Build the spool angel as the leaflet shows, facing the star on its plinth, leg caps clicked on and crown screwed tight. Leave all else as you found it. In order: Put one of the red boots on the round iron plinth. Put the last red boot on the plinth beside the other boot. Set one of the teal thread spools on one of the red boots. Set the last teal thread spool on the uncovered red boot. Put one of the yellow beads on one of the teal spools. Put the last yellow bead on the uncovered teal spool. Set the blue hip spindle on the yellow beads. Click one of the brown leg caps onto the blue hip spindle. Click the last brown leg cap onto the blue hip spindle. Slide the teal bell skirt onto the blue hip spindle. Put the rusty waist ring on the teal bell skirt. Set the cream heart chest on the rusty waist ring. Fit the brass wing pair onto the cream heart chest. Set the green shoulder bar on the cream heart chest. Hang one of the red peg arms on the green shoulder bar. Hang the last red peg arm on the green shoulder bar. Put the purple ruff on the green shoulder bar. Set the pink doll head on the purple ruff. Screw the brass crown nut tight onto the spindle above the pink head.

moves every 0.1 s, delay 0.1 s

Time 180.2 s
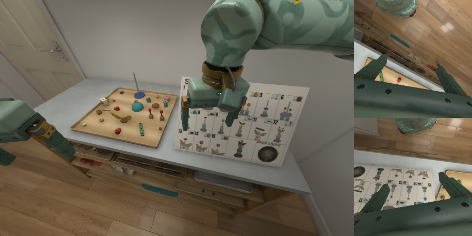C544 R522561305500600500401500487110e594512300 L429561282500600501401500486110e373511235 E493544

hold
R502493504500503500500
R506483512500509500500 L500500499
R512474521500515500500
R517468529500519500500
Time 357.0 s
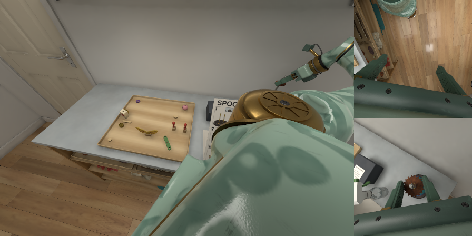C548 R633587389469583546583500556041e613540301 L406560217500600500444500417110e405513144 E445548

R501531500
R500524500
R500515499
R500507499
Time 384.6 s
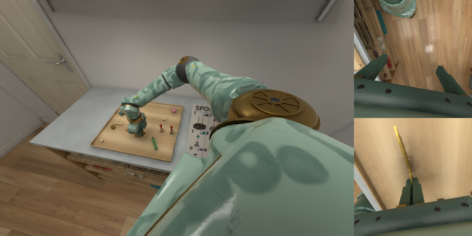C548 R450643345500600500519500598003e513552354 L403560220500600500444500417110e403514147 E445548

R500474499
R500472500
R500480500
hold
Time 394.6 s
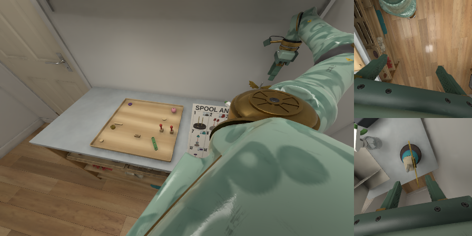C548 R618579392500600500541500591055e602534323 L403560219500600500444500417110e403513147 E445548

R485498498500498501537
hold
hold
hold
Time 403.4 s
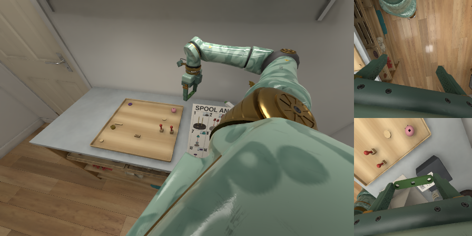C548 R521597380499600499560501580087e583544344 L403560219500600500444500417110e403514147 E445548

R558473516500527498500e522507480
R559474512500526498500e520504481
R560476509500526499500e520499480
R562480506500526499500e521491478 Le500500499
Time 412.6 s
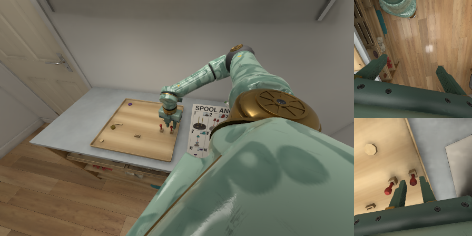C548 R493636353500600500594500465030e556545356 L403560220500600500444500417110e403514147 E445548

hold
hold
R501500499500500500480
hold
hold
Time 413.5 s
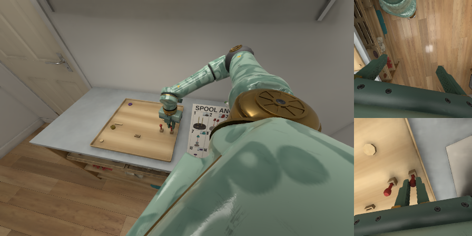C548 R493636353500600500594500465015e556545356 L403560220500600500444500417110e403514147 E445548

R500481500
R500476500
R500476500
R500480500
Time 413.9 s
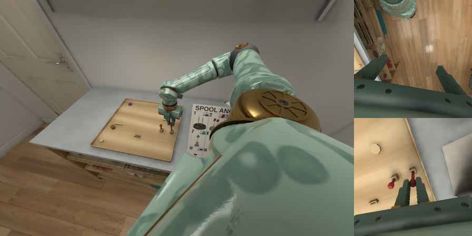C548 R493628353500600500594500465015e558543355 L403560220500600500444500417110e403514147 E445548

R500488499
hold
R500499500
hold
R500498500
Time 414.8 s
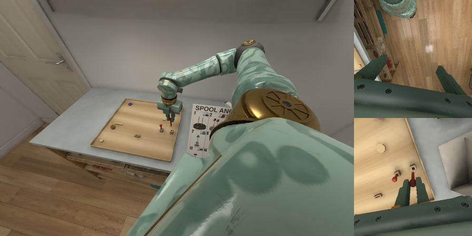C548 R493619353500600500594500465015e562541354 L403560220500600500444500417110e403514147 E445548

R510443509
R519445516499501499500
R531452524
R540460528500501500500
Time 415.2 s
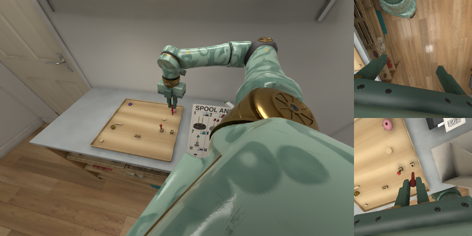C548 R497596357500600500594500465015e570539351 L403560220500600500444500417110e403514147 E445548

R550471525500502500500
R557480520e534520475
R562487514500502499500e535521472
R564491509e535516468
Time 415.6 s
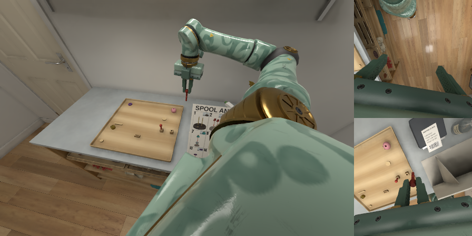C548 R516583367499600500593501463015e583544343 L403560219500600500444500417110e403514147 E445548

R566494505e537503463
R567496503500502499500e536491460 Le500500500
R567496502
R566497501
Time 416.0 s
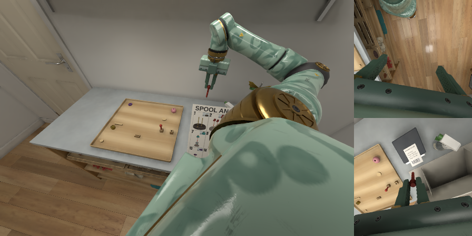C548 R542581370498600499592501461015e598547328 L403560220500600500444500417110e403514147 E445548

R566498501500501499500
R567500500500502499500
R566500499e514494468
R566499500501501499500e511496471
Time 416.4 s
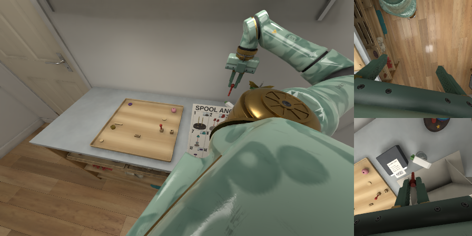C548 R569580371498600499591501460015e608543312 L403560219500600500444500417110e403514147 E445548

R566499502500501499500
R566499505500502499500
R564499512
R562499518501502499500e497490509
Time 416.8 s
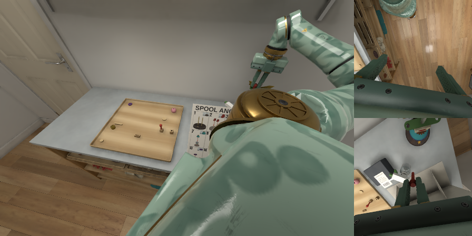C548 R595580372498600499591501458015e612540303 L403560220500600500444500417110e403514147 E445548

R553499526e492492524
R542499531e488492533
R529499528e487493532
R519499520500501498500e488496524
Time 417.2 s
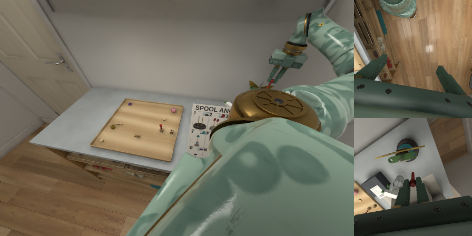C548 R617579381498600500590502456015e609536311 L403560219500600500444500417110e403514147 E445548

R510499510
hold
hold
hold
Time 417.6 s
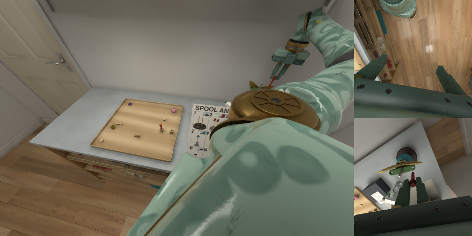C548 R622579387499600499590500456015e606534317 L403560219500600500444500417110e403514147 E445548

R500501501
R501503501
R501504502
R501505502
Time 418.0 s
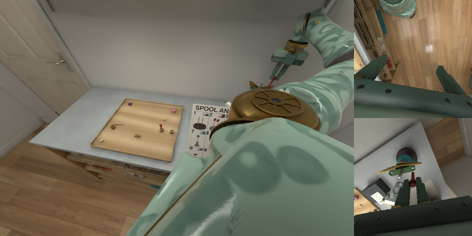C548 R622580387499600500590500456015e606535317 L403560219500600500444500417110e403514147 E445548

R501505502
R501505502
R502504502
R502504501
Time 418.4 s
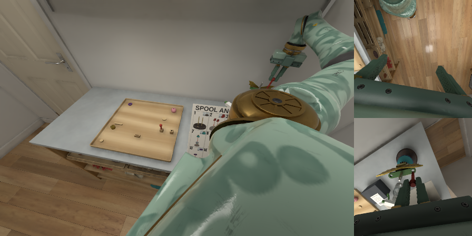C548 R623582388499600499590500456015e605536318 L403560219500600500444500417110e403514147 E445548

R501505501
R500505501
R500505500
R500505500
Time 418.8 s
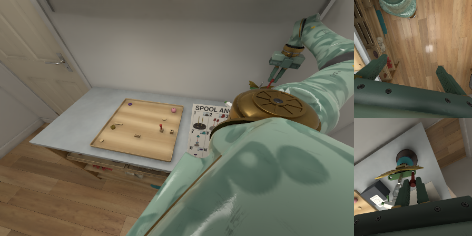C548 R623584389499600500590500456015e605537319 L403560219500600500444500417110e403514147 E445548

R501505500
R500505500
R500504499
hold
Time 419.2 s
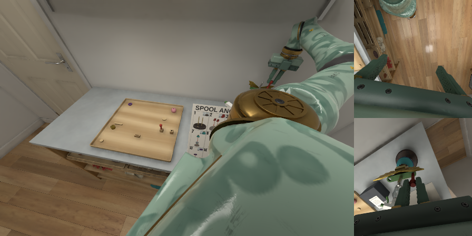C548 R623586389499600500590500456015e605538319 L403560219500600500444500417110e403514147 E445548

hold
hold
R500509500
R500518500
R500522500
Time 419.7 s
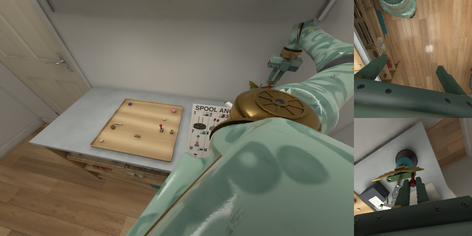C548 R623588389499600500590500456015e605539319 L403560219500600500444500417110e403514147 E445548

R500521500
R500516499
R501510499
hold
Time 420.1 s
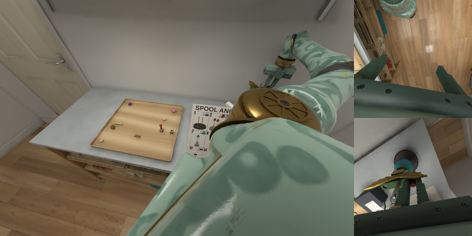C548 R623596389499600500590500456015e605543318 L403560219500600500444500417110e403514147 E445548

R500501500500500500510
R500500500500500500508
hold
hold
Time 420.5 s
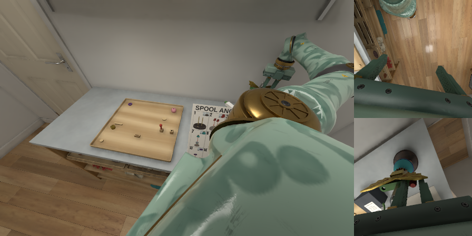C548 R623597389499600500590500456024e605543318 L403560219500600500444500417110e403514147 E445548

hold
hold
R500490500
R499483498e501496497
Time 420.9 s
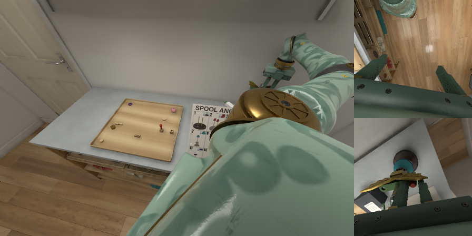C548 R623597388499600500590500456023e605543318 L403560219500600500444500417110e403514147 E445548

R494485490
R487493480500499501507
R474506472
R461516470500499500500
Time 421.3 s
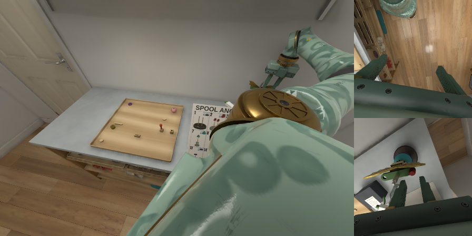C548 R620592383499600500590501456030e608542313 L403559219500600500444500417110e403513147 E445548

R448517476500499500500e508518474
R440511485e502517490
R437506492499499501500e498513502
R436503495499498501500e496510511
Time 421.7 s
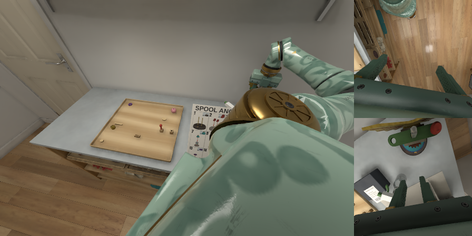C548 R598598375500600500590500457030e611549303 L403560220500600500444500417110e403514147 E445548

R435501497e493507517
R435500498e491506522
R435501498500499501500e487507528
R435501498e485507530
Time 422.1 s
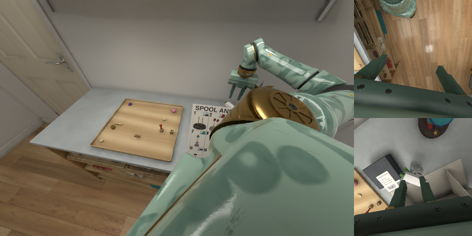C548 R572599373500600500591500459030e609552309 L403560220500600500444500417110e403514147 E445548

R435501498500498500500e482504534
R436501497e478502537
R435502496e475500538
R435503496500499501500e471496539
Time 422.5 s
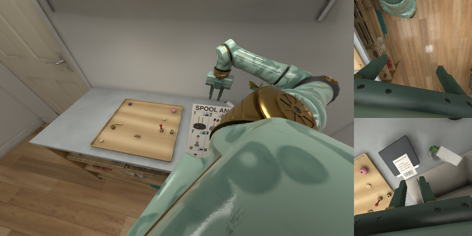C548 R546599372501600500592500461030e602554322 L403560219500600500444500417110e403514147 E445548

R436505495500498501500e468491539
R437507493
R438509492500499501500
R438512491500499501500
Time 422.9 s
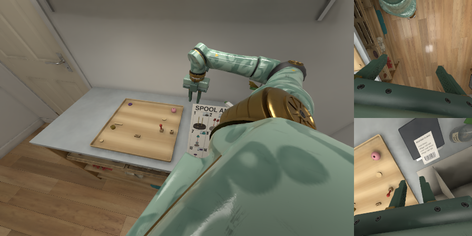C548 R520602369501600500593500462030e589550338 L403560220500600500444500417110e403514147 E445548

R440516488
R441521484500499501500e446477529 Le500500500
R444525482
R447529480499498501500
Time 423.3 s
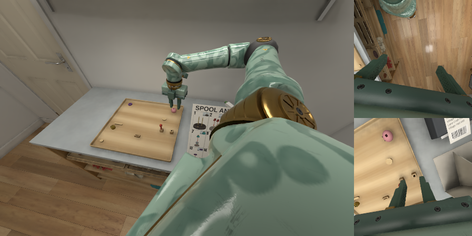C548 R496609363501600500593499464030e568538352 L403560220500600500444500417110e403514147 E445548

R454529482
R463529485
R478526491
R491520496
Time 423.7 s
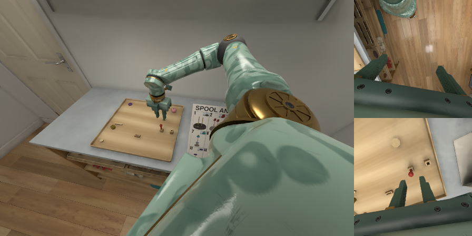C548 R478621356501600499594499465030e547538358 L403560220500600500444500417110e403514147 E445548

R499511499
R500504500
hold
hold
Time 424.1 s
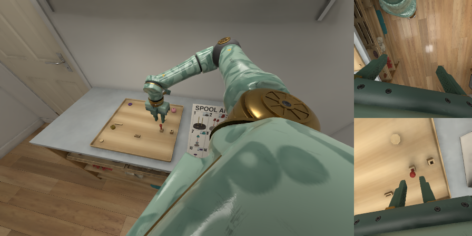C548 R477625356500600500594500465030e544540358 L403560220500600500444500417110e403514147 E445548

R500511500
R499522500
R499525500
R500521500
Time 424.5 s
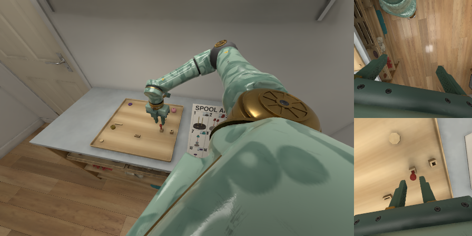C548 R477631356500600499594500465030e542542358 L403560220500600500444500417110e403514147 E445548

R500515500
R500509500
R500504500
hold
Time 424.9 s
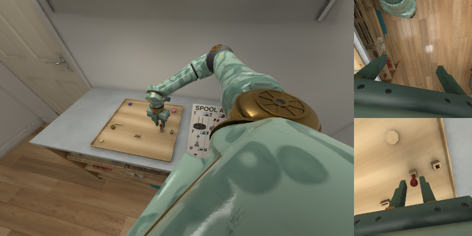C548 R477637356500600499594500465030e540545358 L403560220500600500444500417110e403514147 E445548

hold
R501499500501500500480
hold
hold
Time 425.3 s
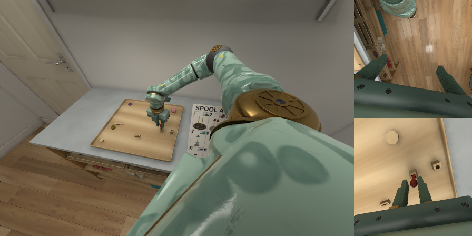C548 R477637356500600500594500465015e540545358 L403560220500600500444500417110e403514147 E445548

hold
R500499499
R500494499500500500494
R500488500500500500504
R500481500
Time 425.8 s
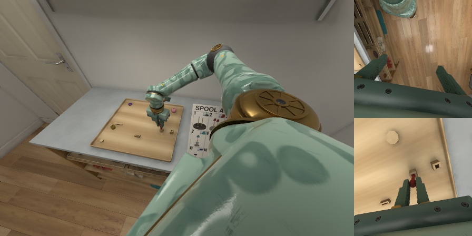C548 R477635356500600500594500465015e540545358 L403560220500600500444500417110e403514147 E445548

R500476500e505488500
R500476500e505487500
R500480500
R501488499
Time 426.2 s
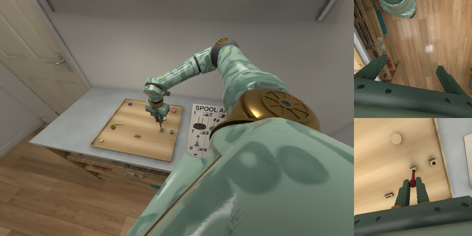C548 R477626356500600501594501465015e542540358 L403560219500600500444500417110e403513147 E445548

hold
hold
hold
R509491503
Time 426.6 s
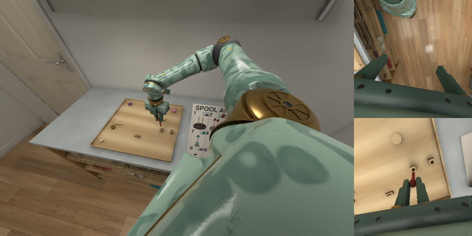C548 R477624356500600500594500465015e543539358 L403560219500600500444500417110e403513147 E445548

R519479507
R530467512499501500500
R538461515
R544458517500502500500
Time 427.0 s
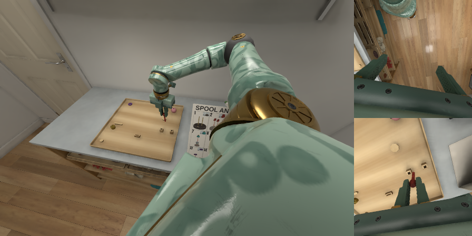C548 R486615360499600500593500464015e553537357 L403560219500600500444500417110e403514147 E445548

R547458517500502500500
R549459518
R552462519500501500500
R554466520500502500500
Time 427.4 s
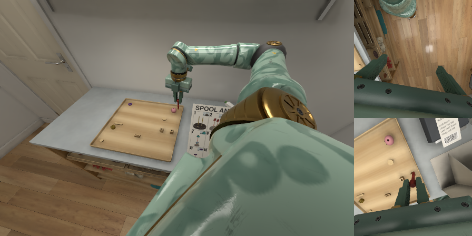C548 R505597367498600500593502463015e574540349 L403560219500600500444501417110e403514147 E445548

R556470520
R559475521500502499500
R561482522500502499500e524511477
R563489522500502499500e523505477
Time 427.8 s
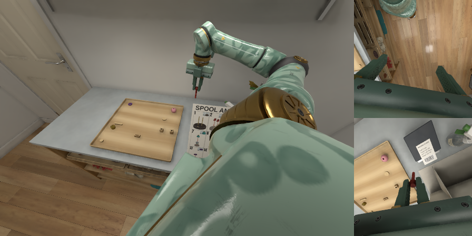C548 R528586376497600500592503460015e588547339 L403560219500600500444501417110e403514147 E445548

R564494521e522499477
R566497519500502499500e522491477
R566496518
R566495517501502500500
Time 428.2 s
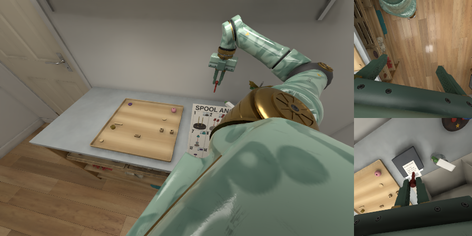C548 R554584384497600499591503458015e597547329 L403560219500600500444500417110e403514147 E445548

R567495515
R567494514
R567493512500502499500
R565493511e502491496
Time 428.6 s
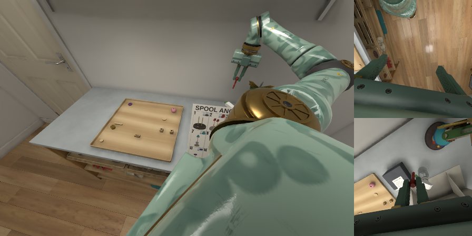C548 R581582391496600500590504457015e602543323 L403560219500600500444500417110e403514147 E445548

R561493510501502499500
R550494508
R537495505
R520497502
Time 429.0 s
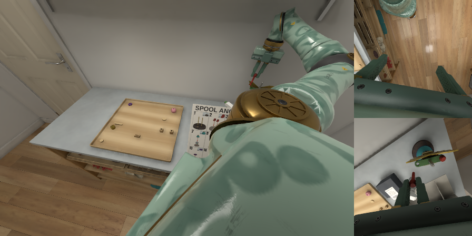C548 R603580394496600500589504454015e602539323 L403560220500600500444500417110e403514147 E445548

hold
R501500500500500500500
R500500500
hold
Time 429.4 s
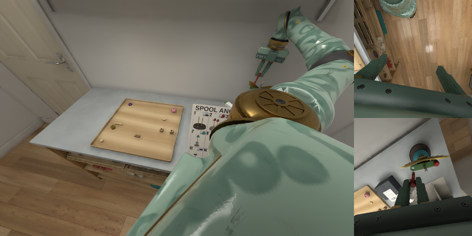C548 R607579395496600500589504454015e602538323 L403560220500600500444500417110e403514147 E445548

hold
R500502501
R501504501
R501505501
R501504501
